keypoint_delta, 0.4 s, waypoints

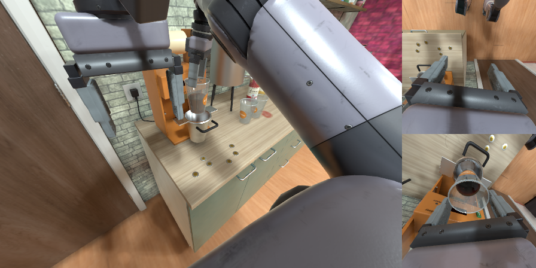R -15 143 494, -16 99 4, -26 0 -96, 87. L -87 113 184, 0 100 0, -89 0 -46, 94. Camera 435, 0 62 78, 100 0 0

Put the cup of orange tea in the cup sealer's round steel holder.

R500511500499499496501499505 L500500500
